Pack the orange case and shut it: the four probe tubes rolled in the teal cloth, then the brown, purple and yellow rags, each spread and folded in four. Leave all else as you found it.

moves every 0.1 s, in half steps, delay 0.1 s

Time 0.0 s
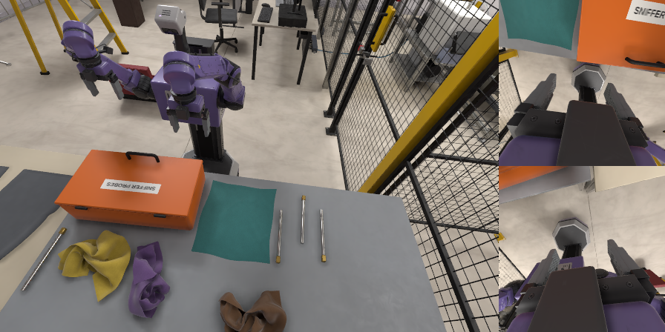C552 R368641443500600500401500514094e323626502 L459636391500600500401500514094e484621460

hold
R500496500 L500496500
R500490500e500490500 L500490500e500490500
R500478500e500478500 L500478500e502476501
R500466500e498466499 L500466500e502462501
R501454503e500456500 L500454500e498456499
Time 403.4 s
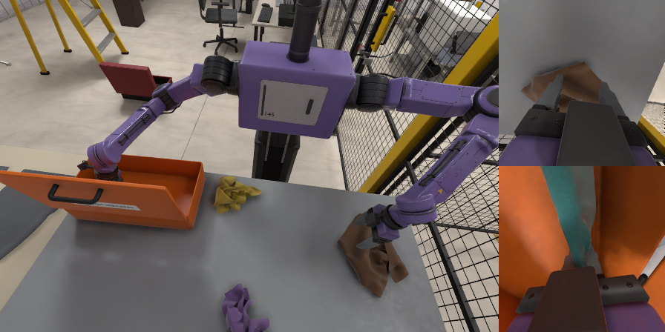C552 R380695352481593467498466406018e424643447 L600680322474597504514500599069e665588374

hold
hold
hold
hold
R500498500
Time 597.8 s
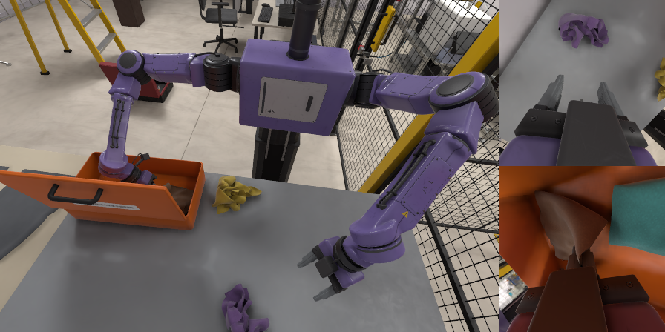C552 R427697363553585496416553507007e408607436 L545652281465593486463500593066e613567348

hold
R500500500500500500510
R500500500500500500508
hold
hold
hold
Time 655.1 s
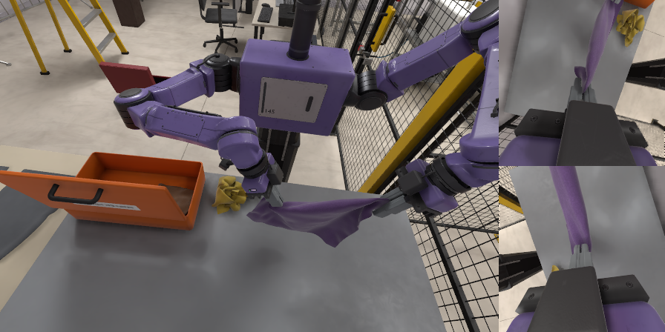C552 R526628321548587486472500404002e431600373 L577613309458591500500500600006e634543383

hold
hold
hold
hold
hold
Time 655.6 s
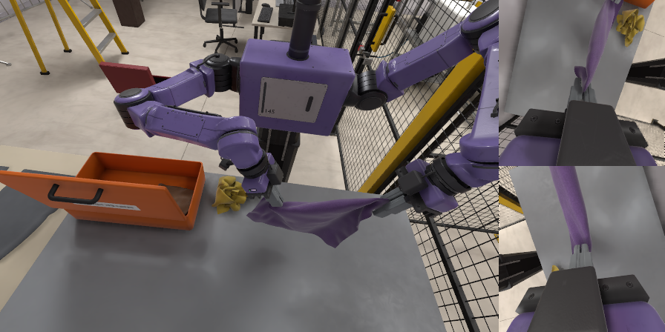C552 R526628321548587486472500404002e431600373 L577613309458591500500500600006e634543383

hold
hold
hold
hold
hold
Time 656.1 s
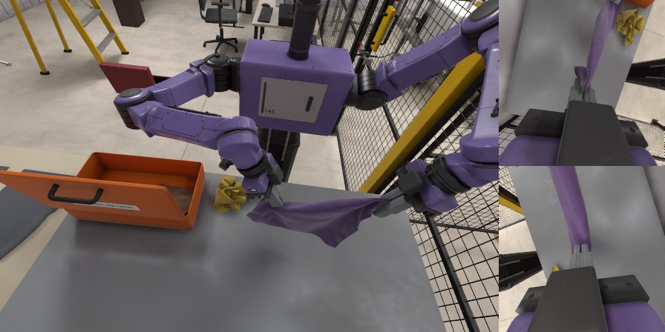C552 R526628321548587486472500404002e431600373 L577613309458591500500500600006e634543383

hold
hold
hold
hold
hold
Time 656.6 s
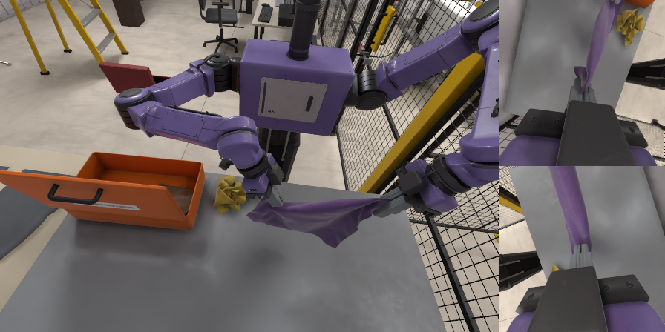C552 R526628321548587486472500404002e431600373 L577613309458591500500500600006e634543383

hold
hold
hold
hold
hold
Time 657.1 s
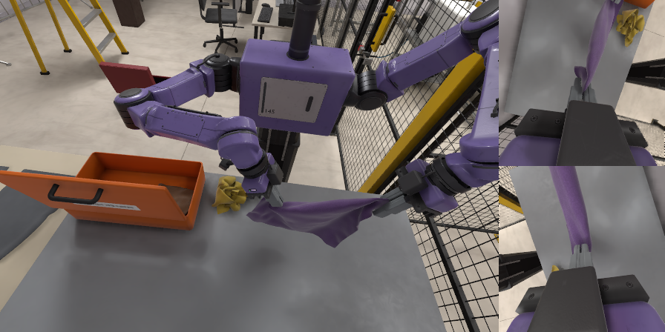C552 R526628321548587486472500404002e431600373 L577613309458591500500500600006e634543383

hold
hold
hold
R503502499501500498500
R505506498499500497500 L499496502
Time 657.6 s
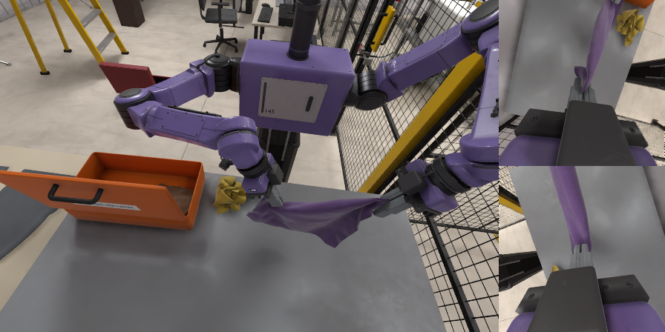C552 R526628321548587486472500404002e431600373 L577613309458591500500500600006e634543383

R512512499498502495500 L497494501501502498500
R516520499498502495500 L495490502499504497500
R523528498498504490500 L492486503499506497500
R529534496496504489500 L489482504499508497500
R533536496495506487500 L487480505500508496500
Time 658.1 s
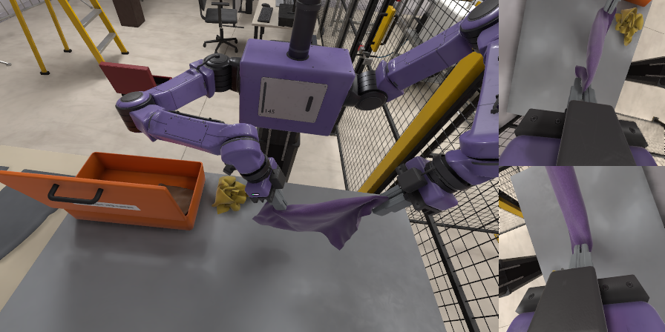C552 R530633320552584484470500404002e432604373 L576611309459591501503501600006e633543384

R533538496495506487500e505540498 L482480505500508496500
R531540495495506487500 L481480506502508496500
R530540497495506487500 L479480506502508496500
R530540497495506487500 L478480505501508498500
R530538497495506487500 L479482503
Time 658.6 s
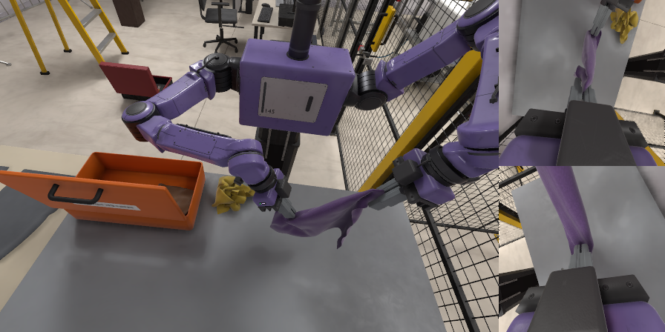C552 R537641319559578479467500406002e433610373 L572607310462592503509500600006e630542383

R526532497495506487500 L479484503
R521528499496506489500 L480486504
R513520500497504492500 L485490504
R509512500498502495522 L490492502
R504506500
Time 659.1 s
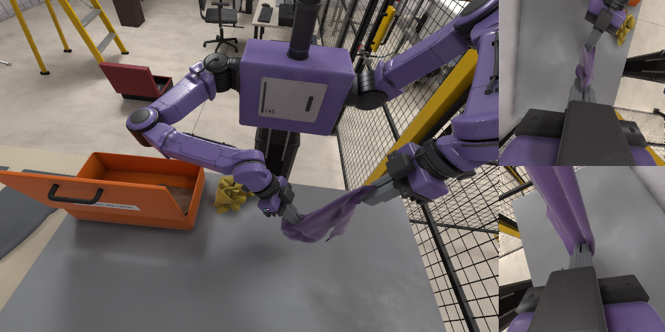C552 R542647318564572475463500407002e433616373 L568603311462592504510500599006e627541383

hold
hold
R500500500500500500505
R496502503
R491504505
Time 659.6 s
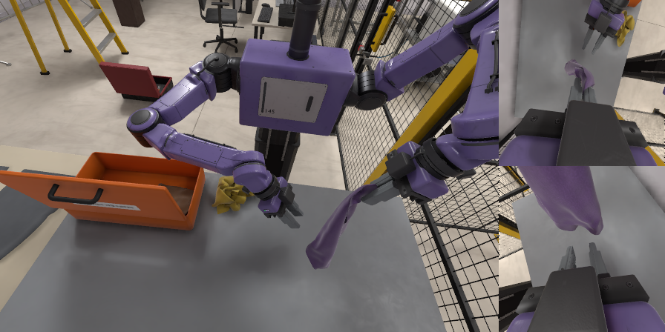C552 R542648318565572474463500407029e433617373 L568603311462592504510500599006e627540382

R484508510498502499500 L499500502501500498500
R477514515499502497505e477514524
R466520524497504496500e469518536
R459526529498504495504
R455528534498504495500
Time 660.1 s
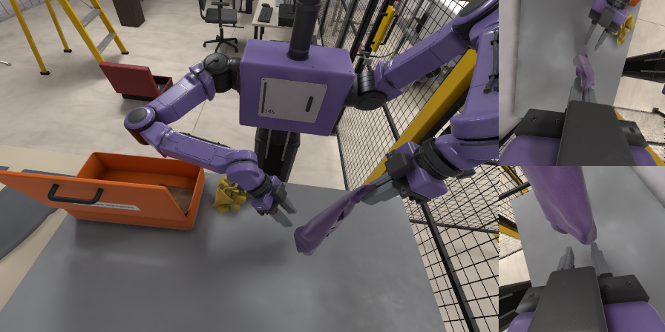C552 R537651322566570472461500408038e429619377 L567603311463593504510499599006e626541382

R452530535498504495503
R453530533498504495500 L500500500
R455528534498504495503
R455530534498504495500
R456528532498502495500e468504562
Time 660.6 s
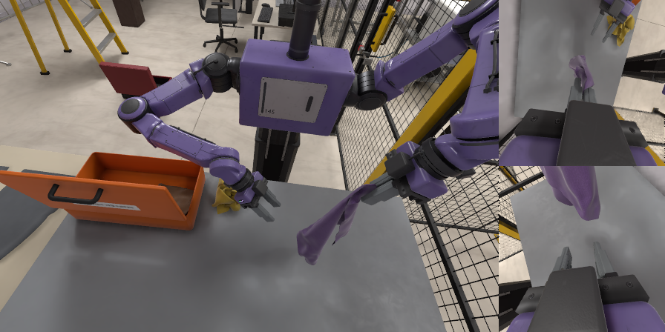C552 R525658330568566469458500409044e418620393 L567603311463593504510499599006e626540382

R460526527497502496500
R467520522499502497503
R477514515499502497500
R486510511
R493506505
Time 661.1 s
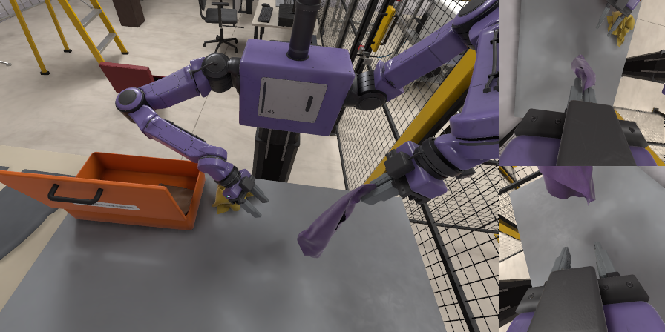C552 R519662334569564467456500410047e414620402 L567603311463593504510499599006e626541382

hold
hold
hold
hold
hold
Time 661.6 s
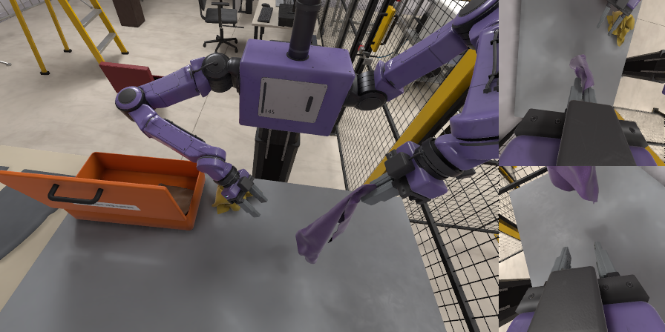C552 R518663335569564467456500410047e413620403 L567603311463593504510499599006e626541382

hold
hold
hold
hold
hold
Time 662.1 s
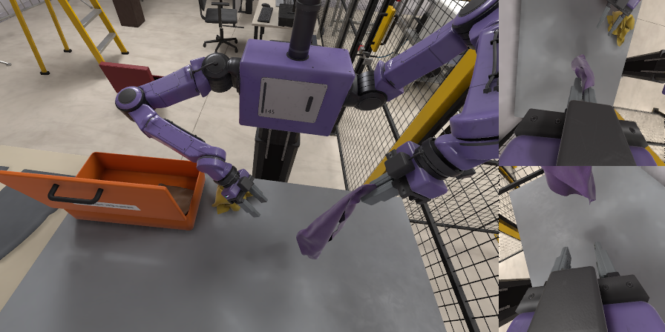C552 R518663335569564467456500410047e413620403 L567603311463593504510499599006e626541382

hold
hold
hold
hold
hold
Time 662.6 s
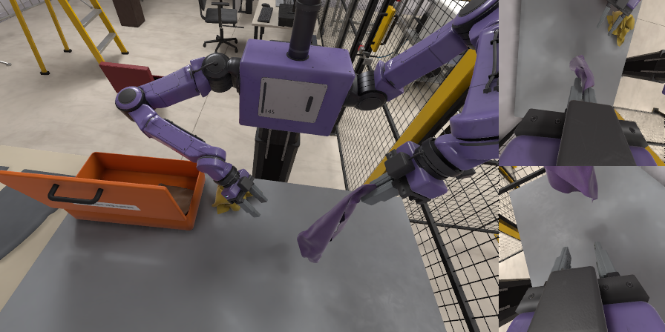C552 R518663335569564467456500410047e413620403 L567603311463593504510499599006e626541382

hold
hold
hold
hold
hold
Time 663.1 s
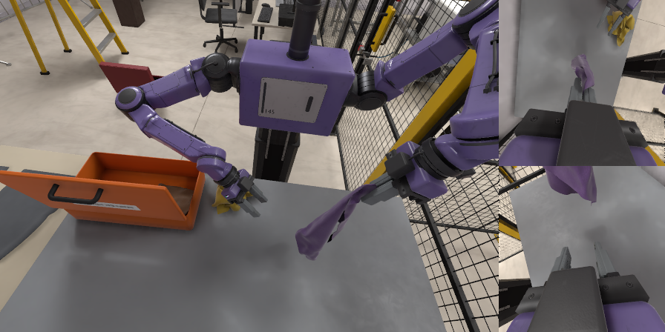C552 R518663335569564467456500410047e413620403 L567603311463593504510499599006e626541382

hold
hold
hold
hold
hold
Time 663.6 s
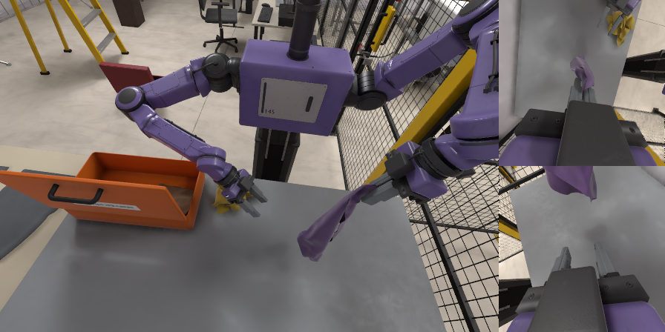C552 R518663335569564467456500410047e413620403 L567603311463593504510499599006e626541382

hold
hold
hold
hold
hold
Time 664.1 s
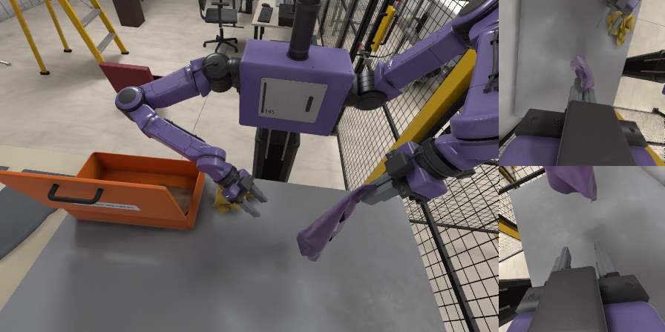C552 R518663335569564467456500410047e413620403 L567603311463593504510499599006e626541382

hold
hold
L500500500500498500500
L500500500500494500500
R500500500500502500500 L498498499503486499500
R503500499500502500503 L498498499505480498500
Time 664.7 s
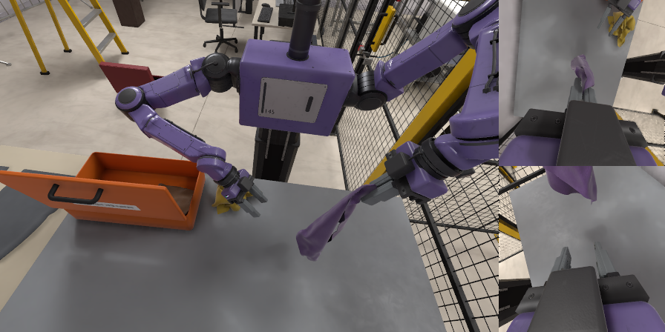C552 R518663335569564467456500410047e413620403 L567603311463593503506499600006e626540383

R503500499499502497500 L498498499508472497500
R503500499499502497500 L498500499511466496500
R503502499498504499500 L498500499511460496500
R504502500498504499503 L496500498511460496500
R504502500498504499500 L498500499511460496500
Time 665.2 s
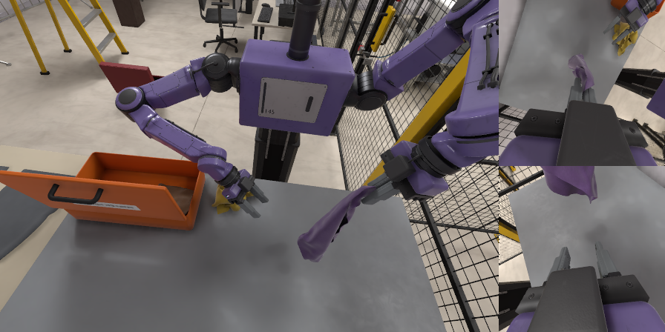C552 R519663335569563464454500411053e413620403 L567603310465593500480492598006e621538385

R503500499499504497500 L498500499511460496500
R503500499 L499498497511460496500
R503502499501504498503 L499500497511460496500
R503502499500504500500 L498498499511460496500
R503502499498504499500 L498500499511458496500
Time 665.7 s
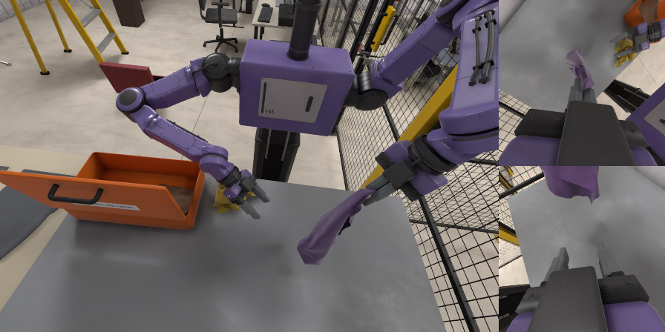C552 R520663334569562462451501413056e414621403 L566603310468595498450485585006e615535388

R504500497498504499500 L498498499510458498500
R504500500499504497503 L498500499510460498500
R504500500 L498500499512460499500e486496502
R504502500499504497500 L498500499511460496500e492498498
R504502497 L497500496510460498500e498500499
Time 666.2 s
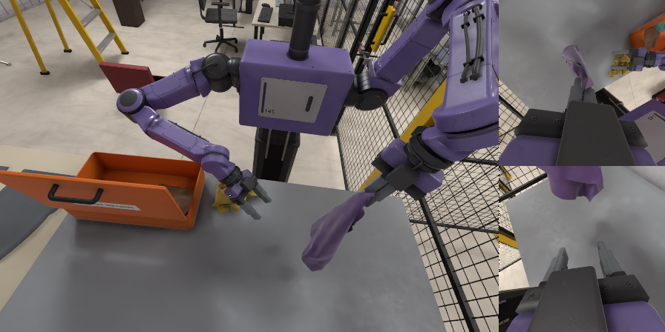C552 R520664334568561460449500414059e414622403 L566603310470595496427480566006e610534390

R504502497498504499503 L497500496510460498500e498500499
R503500499 L497500496509458500500e498500499
R503500499498504499500 L499498497509458500500e497498501
R503500499 L499500497509458500500e495498502
R503502499499504497503 L499500497509460500500e493498501
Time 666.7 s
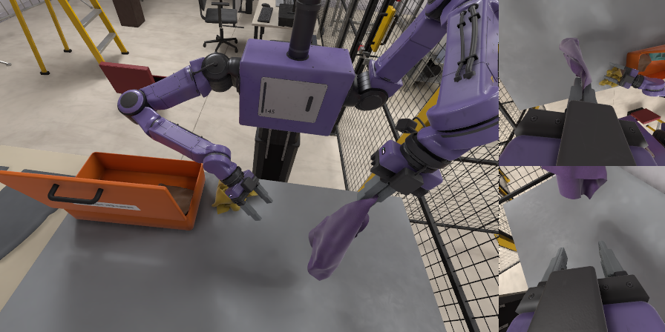C552 R521664334568560457447500415062e414623403 L565603309473596494409477534006e610534389

R504502500 L497500496507460499500e491500500
R504502500499504497500 L497500496507460499500
L497498496509460500500e487498500
R503500499498504499503 L499498497509458500500e487498500
R503500499498504499500 L499500497510458498500
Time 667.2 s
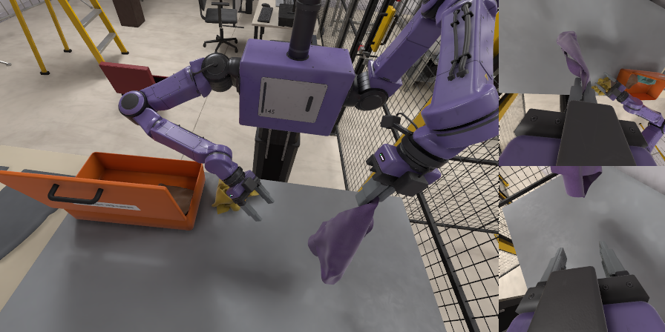C552 R522664334567559455445500417068e415624403 L565603308476597492403476502006e607533390

R504502497498504499500 L499502497510458498500e481500502
R503502499501504498500 L498500499509460500500
R503502499501504498500 L496500498507460499500
L498498499507466499500
R503500499498502499503 L499498497505472498500
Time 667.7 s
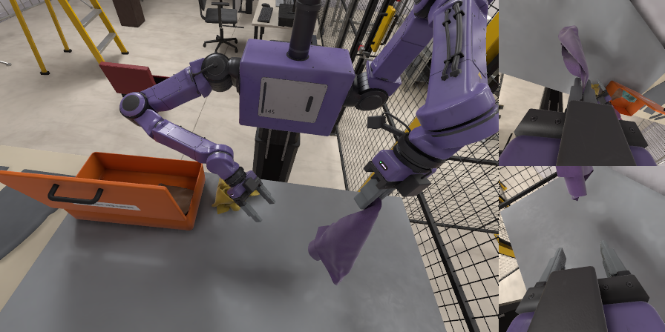C552 R522665333567558453442501418068e415625403 L564603308479597492406478473006e603533390

R503500499 L499500497504480500500
L501500498503486499500
L500500500
hold
L499500502
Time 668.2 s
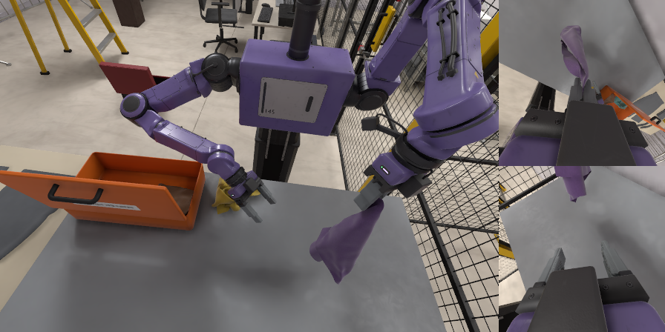C552 R523665333567557452442500419071e415626403 L564603307481598492411479460006e599533391

hold
hold
hold
hold
hold
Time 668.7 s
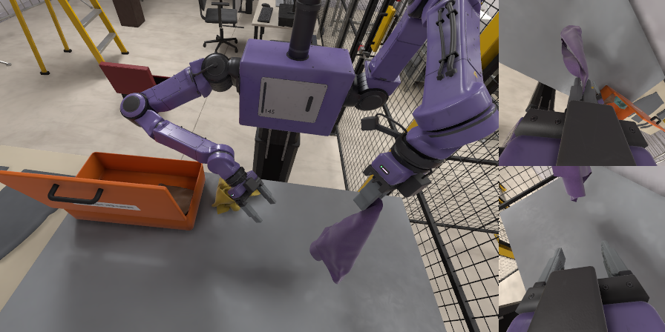C552 R523665333567557452442500419071e415626403 L564603307481598492411479460006e599533391

hold
hold
hold
hold
hold
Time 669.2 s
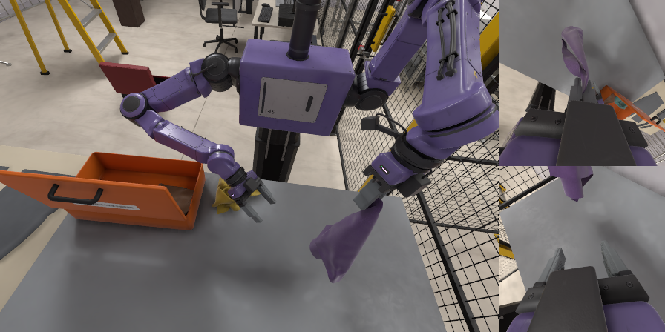C552 R523665333567557452442500419071e415626403 L564603307481598492410479460006e599533391

hold
hold
hold
hold
hold
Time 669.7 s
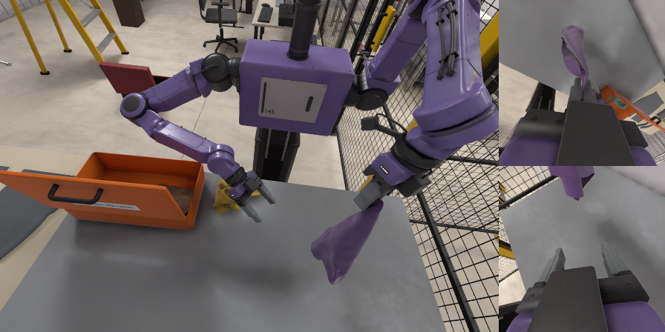C552 R523665333567557452442500419071e415626403 L564603307481598492410479460006e599533391

hold
hold
hold
hold
hold
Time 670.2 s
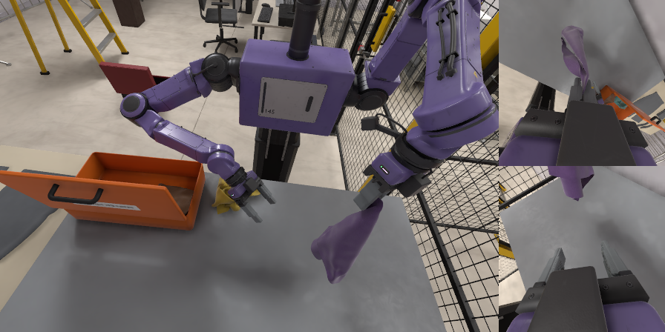C552 R523665333567557452442500419071e415626403 L564603307481598492410479460006e599533391

hold
hold
hold
hold
hold
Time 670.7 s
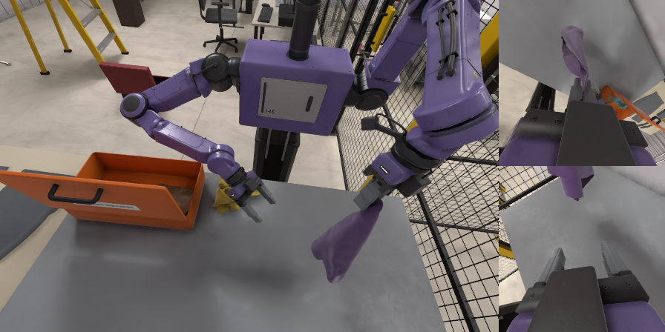C552 R523665333567557452442500419071e415626403 L564603307481598492410479460006e599533391

hold
hold
hold
hold
hold
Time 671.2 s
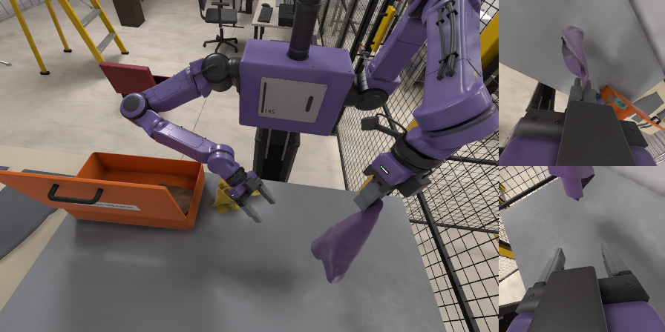C552 R523665333567557452442500419071e415626403 L564603307481598492410479460006e599533391

hold
hold
hold
hold
hold
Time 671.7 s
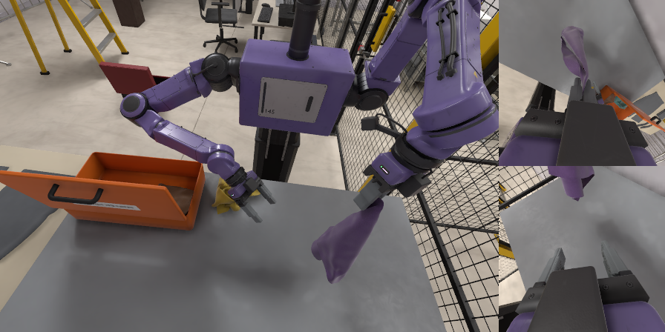C552 R523665333567557452442500419071e415626403 L564603307481598492410479460006e599533391

hold
hold
hold
hold
hold
